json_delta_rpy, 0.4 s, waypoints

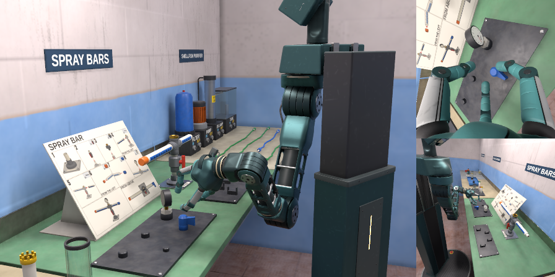R 162 387 102, 67 17 -72, -66 -30 -69, 46, tips 0 -31 153, 27 16 153, -27 16 153. Base. Camera -782 1040 504, 77 -60 -20, -62 -79 -1

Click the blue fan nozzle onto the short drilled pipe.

{"arm": {"position": {"x": -38.6, "y": -10.4, "z": -14.0}, "rotation": {"roll": 4.7, "pitch": 2.3, "yaw": 2.8}, "thumb": {"thumb_x": 0.0, "thumb_y": 0.7, "thumb_z": 0.1}, "index": {"index_x": -0.1, "index_y": 0.4, "index_z": -0.1}, "middle": {"middle_x": 0.1, "middle_y": 0.4, "middle_z": -0.1}}}
